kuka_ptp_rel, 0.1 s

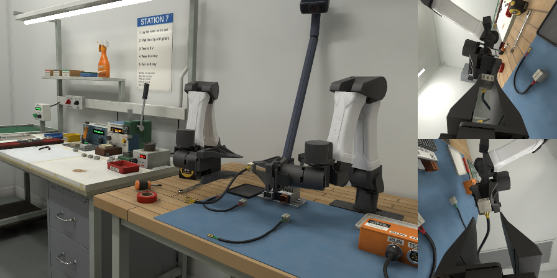R joints 24 29 134 -76 22 95, 328 12 930, -4 100 2, 4 -2 100, 46. L joints 15 12 156 -74 28 90, 304 57 930, 22 -98 -3, -6 2 -100, 22. Camera 1124 542 1146, -77 -62 -15, -63 77 4

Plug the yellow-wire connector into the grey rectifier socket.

R: PTP_REL {A1 0.87, A2 0.87, A3 -1.02, A4 -0.40, A5 0.43, A6 0.64}
L: GRIP(12.4)
